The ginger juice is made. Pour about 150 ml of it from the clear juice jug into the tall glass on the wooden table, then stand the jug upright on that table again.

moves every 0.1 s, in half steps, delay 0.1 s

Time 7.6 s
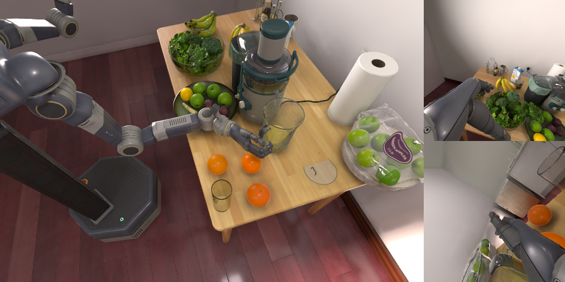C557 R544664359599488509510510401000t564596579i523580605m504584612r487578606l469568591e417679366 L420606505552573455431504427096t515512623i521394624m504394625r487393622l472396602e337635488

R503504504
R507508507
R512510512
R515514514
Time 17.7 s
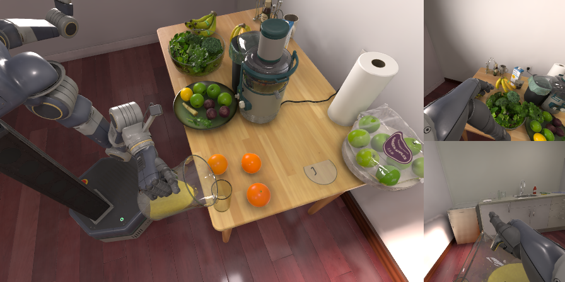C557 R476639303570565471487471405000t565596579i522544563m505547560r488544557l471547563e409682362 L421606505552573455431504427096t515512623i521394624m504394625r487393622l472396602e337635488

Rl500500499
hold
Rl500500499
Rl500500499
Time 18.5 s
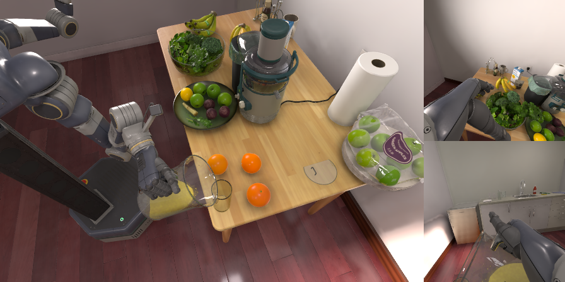C557 R476639303570565471487471405000t565596579i522544563m505547560r488544557l470547561e409682362 L421606505552573455431504427096t515512623i521394624m504394625r487393622l472396602e337635488

Rl500500499
Rl500500499
hold
Rl500500499
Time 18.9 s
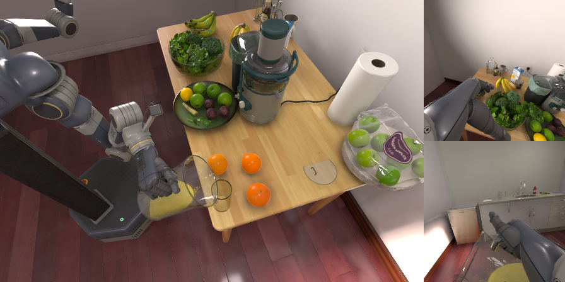C557 R476639303570565471487471405000t565596579i522544563m505547560r488544557l470547560e409682362 L421606505552573455431504427096t515512623i521394624m504394625r487393622l472396602e337635488

Rl500500499
hold
Rl500500499
Rl500500499
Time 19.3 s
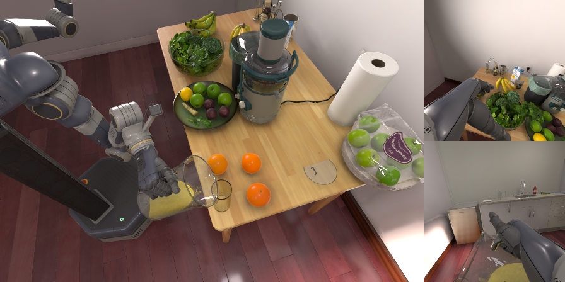C557 R476639303570565471487471405000t565596579i522544563m505547560r488544557l470547559e409682362 L421606505552573455431504427096t515512623i521394624m504394625r487393622l472396602e337635488

hold
Rl500500499
hold
Rl500500499
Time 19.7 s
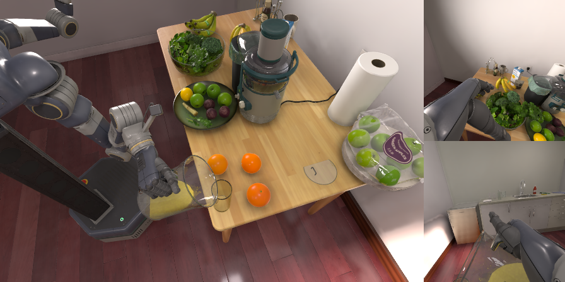C557 R476639303570565471487471405000t565596579i522544563m505546560r488544557l470547558e409682362 L421606505552573455431504427096t515512623i521394624m504394625r487393622l472396602e337635488

Rl500500499
hold
Rl500500499
hold
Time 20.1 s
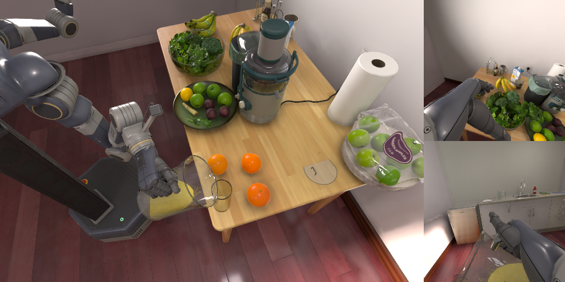C557 R476639303570565471487471405000t565596579i522544563m505546560r488544557l470547557e409682362 L421606505552573455431504427096t515512623i521394624m504394625r487393622l472396602e337635488

Rl500500499
hold
Rl500500499
hold
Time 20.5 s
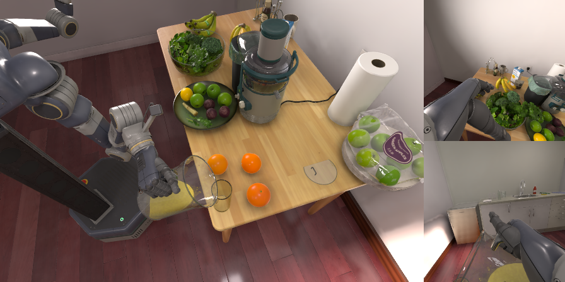C557 R476639303570565471487471405000t565596579i522544563m505546560r488544557l470547556e409682362 L421606505552573455431504427096t515512623i521394624m504394625r487393622l472396602e337635488

hold
Rl500500499
hold
hold
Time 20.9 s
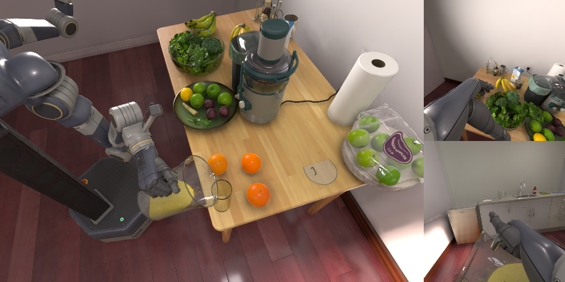C557 R476639303570565471487471405000t565596579i522544563m505546559r488544557l470547555e409682362 L421606505552573455431504427096t515512623i521394624m504394625r487393622l472396602e337635488

Rl500500499
hold
hold
hold
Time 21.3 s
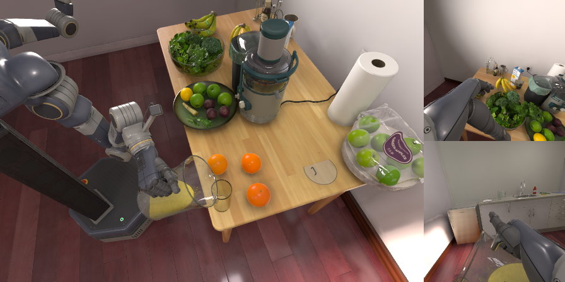C557 R476639303570565471487471405000t565596579i522544563m505546559r488544557l470547555e409682362 L421606505552573455431504427096t515512623i521394624m504394625r487393622l472396602e337635488

hold
Rm500501497l500500499
hold
hold
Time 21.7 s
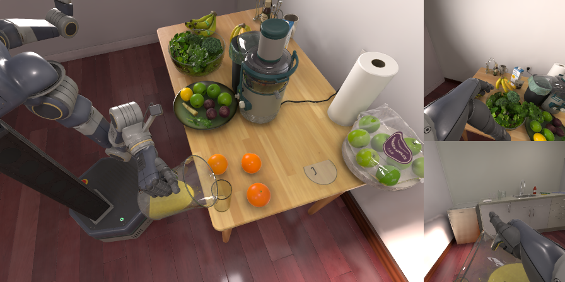C557 R476639303570565471487471405000t565596579i522544563m505546559r488544557l470547555e409682362 L421606505552573455431504427096t515512623i521394624m504394625r487393622l472396602e337635488

hold
Rr500502497
hold
hold
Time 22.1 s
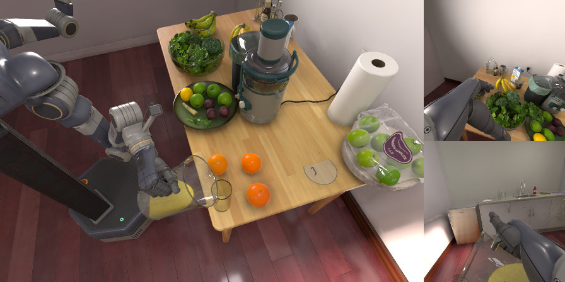C557 R476639303570565471487471405000t565596579i522544563m505546559r488544556l470547555e409682362 L421606505552573455431504427096t515512623i521394624m504394625r487393622l472396602e337635488

hold
hold
hold
hold
